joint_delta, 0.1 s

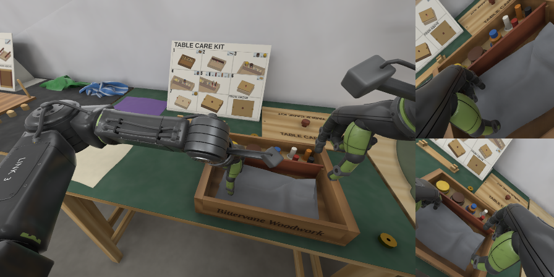R joints 121 53 -82 129 -88 88 -105, 376 -141 185, -1 10 -100, 100 9 -1, 34, tips 15 14 124, 15 80 126, 6 44 74, -10 41 66, -21 39 60. L joints 93 30 -85 124 61 -84 86, 414 15 40, -5 -10 -99, -98 19 3, 42, tips 15 -7 124, 15 -86 125, 6 -43 74, -10 -40 66, -21 -39 60. Torso joints 236. Base. Camera 105 19 417, 76 18 -63, 22 -97 0

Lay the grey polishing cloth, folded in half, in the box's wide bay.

R500500500500500500500501t500499501i500500500m500500500r500500499l500500500 L502497494512479492512501t500500500i500500500m500500500r499500500l500500500 B500500500
